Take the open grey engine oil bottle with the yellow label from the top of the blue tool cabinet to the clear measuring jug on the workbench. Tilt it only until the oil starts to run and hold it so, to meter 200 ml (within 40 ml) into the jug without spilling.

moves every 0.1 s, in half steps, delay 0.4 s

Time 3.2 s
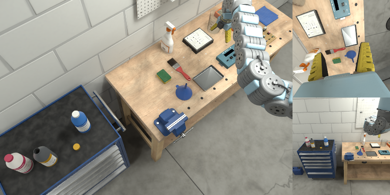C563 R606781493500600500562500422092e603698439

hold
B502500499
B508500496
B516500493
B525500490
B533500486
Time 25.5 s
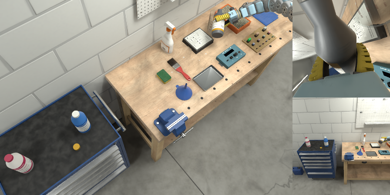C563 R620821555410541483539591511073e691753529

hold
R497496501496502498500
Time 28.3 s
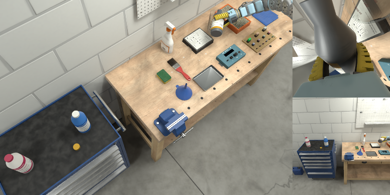C563 R618820555410541483542591498073e690751530

R497496501496502500500
R498496499494502498500
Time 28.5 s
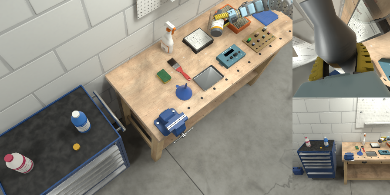C563 R618820555410541483542591498073e690751530

R496496500494502498500
hold
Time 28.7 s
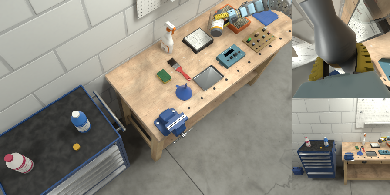C563 R618820555410541483542591497073e690751530

R499496502
hold
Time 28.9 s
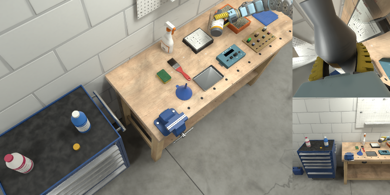C563 R618820555410541483542591495073e690751530

hold
hold
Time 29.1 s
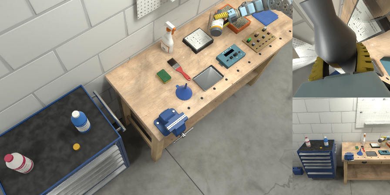C563 R618820555410541483543590493073e690750530

hold
R500498500
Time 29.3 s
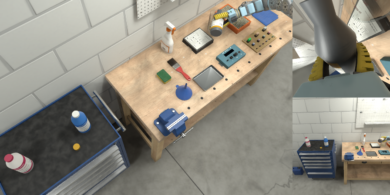C563 R618819555410541483543590493073e689750530

hold
R499498502497500501500
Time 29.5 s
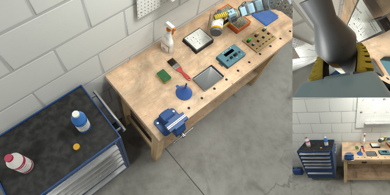C563 R618819555410541483543590493073e689750530

R499496502496502500500
R499496502496502500500
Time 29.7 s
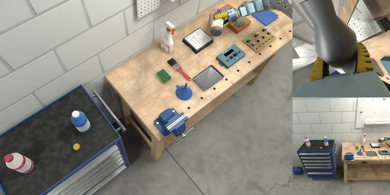C563 R618819555410541483543590493073e689750530

R497496501496502498500
R499496502496502498500
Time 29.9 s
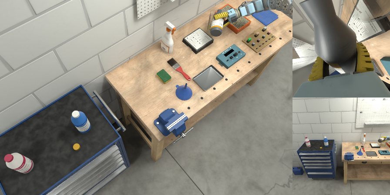C563 R618819555410541483543590493073e689750530

R497494503494502499500
R497496501
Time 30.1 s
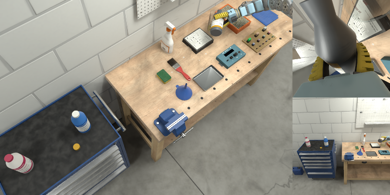C563 R618819555410540483542590491073e690750531

R499496502498502499500
R499496502498502499500
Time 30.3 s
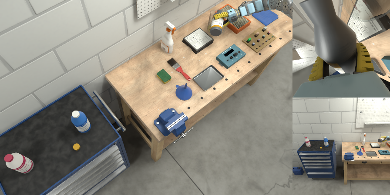C563 R618819555410541483543590490073e690750531

hold
R500498500498500499500
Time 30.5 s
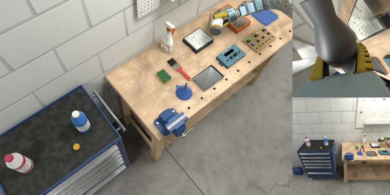C563 R617819555410541482543589487073e689750531

R499496502496502498500
hold
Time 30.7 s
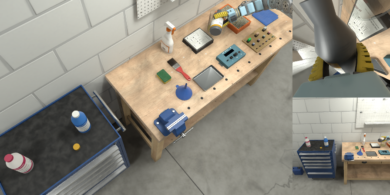C563 R617818556410541483543589487073e689749531

R499498502
R500498500497500501500
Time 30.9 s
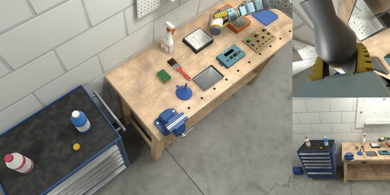C563 R617818556410541483543589486073e689749531

hold
R499496502498502499500
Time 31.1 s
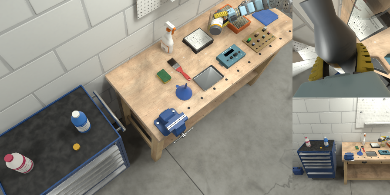C563 R617818556411541483544589485073e689748531

R497496503498502499500
hold
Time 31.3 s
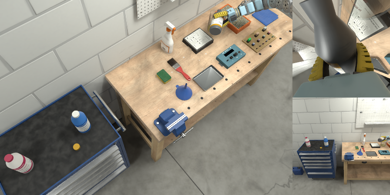C563 R617818556411541483544589484073e689749531

R500500500498500499500
hold
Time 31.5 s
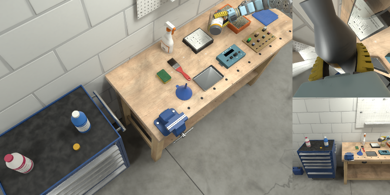C563 R617818556410541483544588483073e689749531

hold
hold
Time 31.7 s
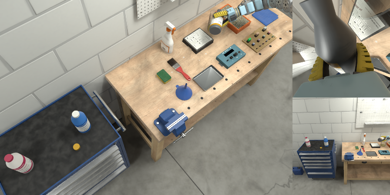C563 R617818556410541483544588483073e689749531

hold
R500498500
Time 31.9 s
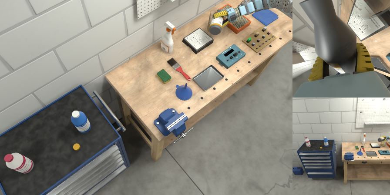C563 R617818556410541483544588482073e689749532

hold
R499496502497502501500
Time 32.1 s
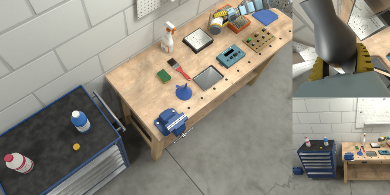C563 R617818556410541483544588482073e689749532

R499496502496502500500
hold
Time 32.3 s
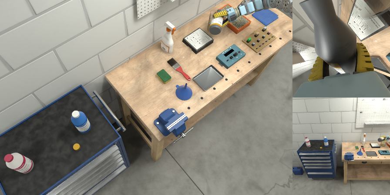C563 R617818556410541483544588482073e689748532

hold
hold
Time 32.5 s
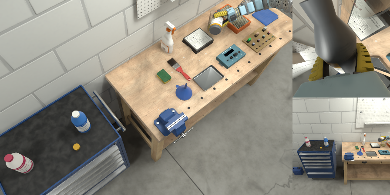C563 R616817556410541483543588481073e689748532

hold
hold
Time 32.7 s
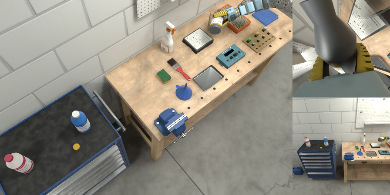C563 R616817556410541483544588480073e689748532

hold
hold
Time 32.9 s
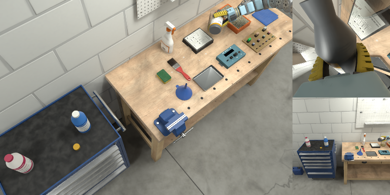C563 R616817556410541483544588480073e689748532

hold
hold
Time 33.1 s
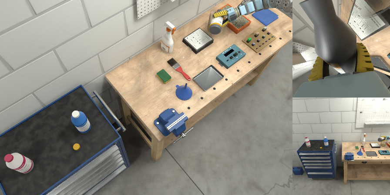C563 R616817556410541483544588480073e689748532

hold
hold
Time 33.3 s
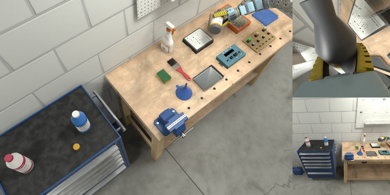C563 R616817556410541483544588480073e689748532

hold
hold
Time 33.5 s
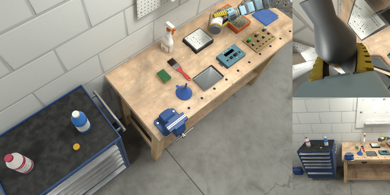C563 R616817556410541483544588480073e689748532

hold
hold
